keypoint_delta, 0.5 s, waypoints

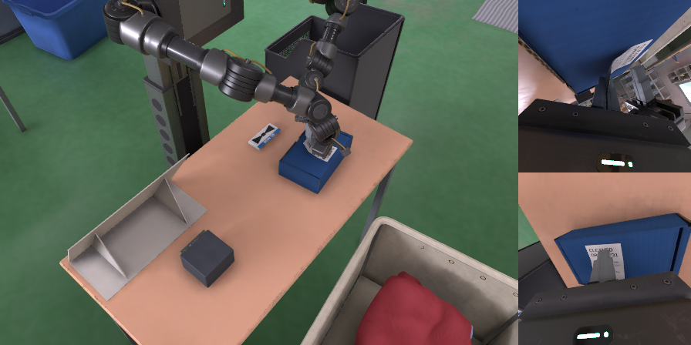R 229 1147 998, 20 93 32, -52 38 -77, 0. L 172 1151 1051, -2 56 -83, 66 -61 -43, 0. Base. Camera 1252, -1 78 62, 100 1 0

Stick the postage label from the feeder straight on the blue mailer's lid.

R504519510503498504498501497 L499500499511491493489511508 B500500500
